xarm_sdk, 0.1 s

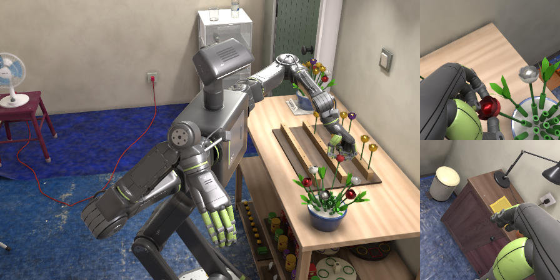R 200 -460 434, -1 0 -100, 82 -57 0, 96, tips 15 -12 123, 21 106 124, 4 106 125, -13 107 122, -28 104 102. L 427 226 217, -4 -44 -89, -91 -35 21, 15, tips 17 -25 106, 17 -66 108, 7 -44 73, -10 -41 65, -22 -39 58. Base. Camera 472 -1177 1149, -31 79 -53, 93 36 -2
right.set_servo_cartesian([199.7, -460.0, 433.5, -179.8, 0.4, 55.6])
right.set_gripper_position(850)
right.move_thumb(15.0, -12.0, 123.1)
right.move_index(21.1, 105.7, 124.2)
right.move_middle(4.0, 106.3, 125.3)
right.move_ring(-12.5, 106.7, 121.6)
right.move_little(-28.1, 104.4, 102.2)
left.set_servo_cartesian([426.9, 226.3, 217.4, 166.9, -23.2, -64.1])
left.set_gripper_position(128)
left.move_thumb(17.2, -25.2, 106.2)
left.move_index(17.4, -65.7, 107.9)
left.move_middle(6.6, -43.7, 73.2)
left.move_ring(-9.6, -40.7, 64.8)
left.move_little(-21.6, -38.9, 58.3)
base.move(0.0, 0.0, 0.0)

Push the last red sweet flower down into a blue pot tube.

right.set_servo_cartesian([199.8, -460.1, 433.5, -179.8, 0.4, 55.6])
right.move_thumb(14.9, -12.0, 123.1)
left.set_servo_cartesian([427.1, 225.1, 214.0, 167.3, -23.4, -64.1])
left.set_gripper_position(117)
left.move_thumb(17.1, -25.8, 106.9)
left.move_index(17.4, -64.6, 107.5)
left.move_middle(6.6, -43.8, 73.0)
left.move_ring(-9.6, -40.8, 64.5)
left.move_little(-21.2, -39.4, 57.9)
